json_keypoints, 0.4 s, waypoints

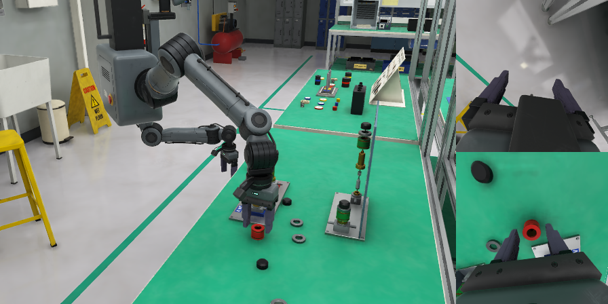R 120 -790 839, 0 0 -100, -59 81 0, 55. L 461 41 564, 0 0 -100, 0 -100 0, 94. Base. Camera -407 -1630 1468, 42 82 -39, 89 -46 0
{"right": {"points": [119.7, -789.6, 959.1, 141.9, -819.7, 839.1, 97.7, -759.4, 839.1]}, "left": {"points": [461.5, 40.7, 684.3, 461.4, -16.3, 564.3, 461.5, 97.7, 564.3]}, "base": [0.0, 0.0, 0.000]}

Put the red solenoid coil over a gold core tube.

{"right": {"points": [119.7, -789.4, 942.0, 141.9, -819.5, 822.1, 97.8, -759.2, 822.0]}}
